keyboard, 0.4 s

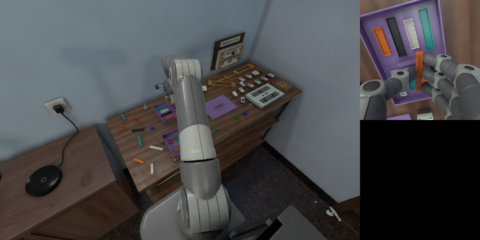R -55 762 821, -1 100 3, -25 -3 97, 9, tips 0 -19 175, 30 13 178, 0 13 178, -30 13 178. Base. Camera 844, 0 76 65, 100 0 0

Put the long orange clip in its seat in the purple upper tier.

> d38 f18 w23 i1 q14 x9
